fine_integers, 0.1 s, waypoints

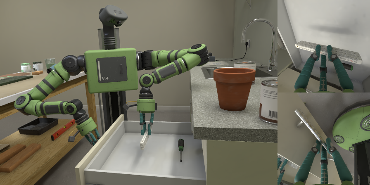R 319 -91 28, 17 44 -88, -31 -83 -47, 18. L 400 122 115, 30 -12 -95, -94 -18 -28, 22. Camera 1290 -9 515, -96 12 -23, 14 99 -6
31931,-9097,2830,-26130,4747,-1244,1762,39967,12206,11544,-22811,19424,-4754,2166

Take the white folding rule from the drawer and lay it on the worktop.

31630,-9857,2631,-26294,4873,-1168,0,41815,19169,21662,-22831,19482,-4785,5
